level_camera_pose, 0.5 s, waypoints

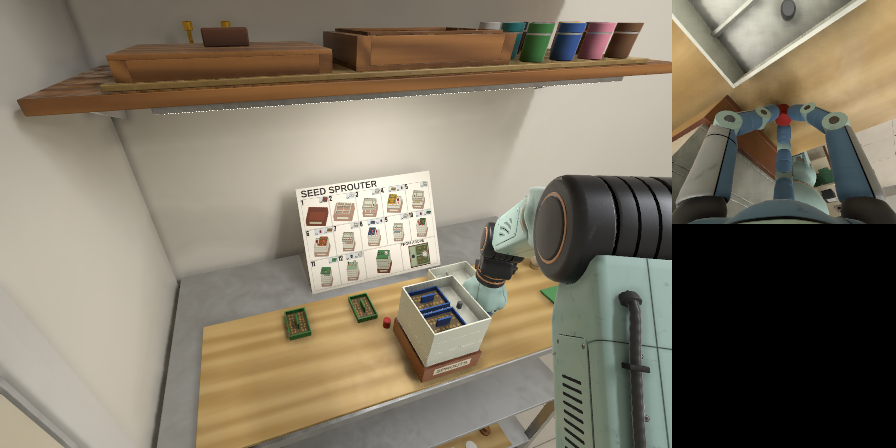R 337 627 491, 0 100 0, 72 0 -69, 14, tips 0 -15 146, 12 7 146, -14 8 146. Base. Head -16 34. Camera 662, 0 56 83, 100 0 0
R584657373500600500572500431014t500500500i500500500m500500500 B500500500 E500500

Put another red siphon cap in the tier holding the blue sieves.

R584653373500600500572500431000t500507497i490494495m509495495
